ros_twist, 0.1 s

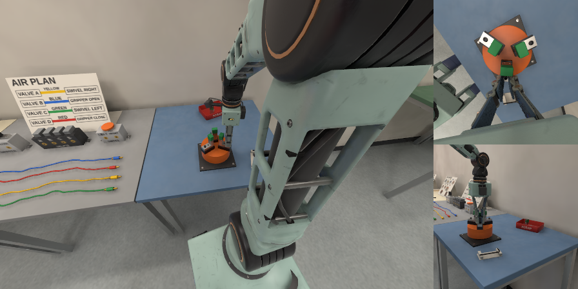R 383 -80 944, 0 0 -100, 93 -37 0, 13. Base. Camera -5 109 1390, 64 -22 -74, -33 -94 0

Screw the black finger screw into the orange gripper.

twist: {linear: {x: 0.000, y: 0.000, z: 0.000}, angular: {x: 0.00, y: 0.00, z: 0.37}}
gripper: {position: 0.013}
cmd_vel: {linear: {x: 0.000, y: 0.000}, angular: {z: 0.00}}
